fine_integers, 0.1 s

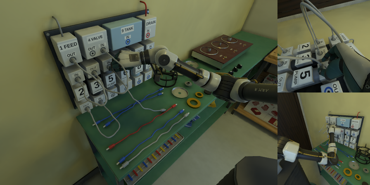R 621 -440 1084, 77 -17 -62, 55 67 50, 11, tips 15 28 124, 15 65 125, 6 44 71, -10 41 64, -22 39 56. Base. Camera 388 119 1481, 15 -73 -67, -98 -21 1
62107,-43982,108441,9766,20230,2545,1099,1472,2834,12382,1499,6494,12513,639,4372,7053,-1028,4053,6416,-2172,3892,5621,0,0,0

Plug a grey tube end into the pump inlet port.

61489,-43595,108532,9530,20259,2659,1271,1493,2742,12382,1467,6581,12515,617,4378,7166,-1027,4043,6592,-2120,3894,5816,-6,5,-1
